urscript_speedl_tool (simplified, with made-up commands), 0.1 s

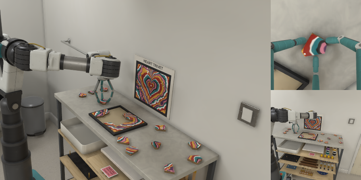R -166 772 1664, 0 100 0, 71 0 71, 52, tips 0 -32 200, 28 17 200, -28 16 199. Base. Camera 792, 2 38 92, 100 -6 0

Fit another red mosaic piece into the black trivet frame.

speedl(in_tool([0.000, 0.000, 0.000, 0.00, 0.00, 0.00]), a=5)
rq_move(207)
set_thumb([0.000, 0.050, 0.000])
set_index([-0.050, -0.030, 0.000])
set_middle([0.050, -0.020, 0.000])
set_base([0.000, 0.000, 0.00])
